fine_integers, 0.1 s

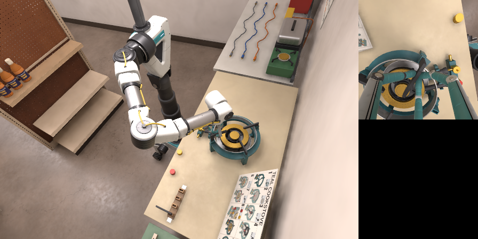R 453 -134 192, 1 1 -100, -77 64 0, 3, tips 0 -12 198, 3 4 199, -6 4 198. Base. Camera 725 -667 1222, -41 41 -82, 83 54 -14
45344,-13402,19150,-13248,28310,55,283,0,-1167,19840,300,388,19896,-552,409,19784,0,0,0

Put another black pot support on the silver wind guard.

45288,-13350,18727,-13193,28284,57,643,0,166,19325,-1171,-987,19042,931,-558,19081,14,-2,3
